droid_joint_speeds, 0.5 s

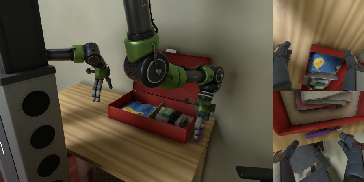R joints 17 5 78 -10 -108 -24, 450 -340 64, 22 3 -98, 97 10 22, 109, tips 0 -64 146, 12 63 147, -12 63 147. L joints -30 -28 116 -35 -61 -122, 335 144 130, 6 1 -100, 95 31 6, 126, tips 0 80 143, 12 -79 143, -12 -80 143. Torso joints 766. Base. Camera -294 -544 527, 74 56 -39, 61 -79 2

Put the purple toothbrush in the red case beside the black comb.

[-0.07, 0.25, -0.48, -0.08, 0.00, 0.04, 0.12, 0.000, -0.002, -0.002, 0.000, 0.000, 0.000, 0.000, 0.000, -0.002, 0.19, -0.12, 0.03, 0.03, 0.18, -0.08, 0.00, 0.000, 0.000, 0.000, 0.000, 0.000, 0.000, 0.000, 0.000, 0.000, 0.000, 0.000, 0.000, 0.000]
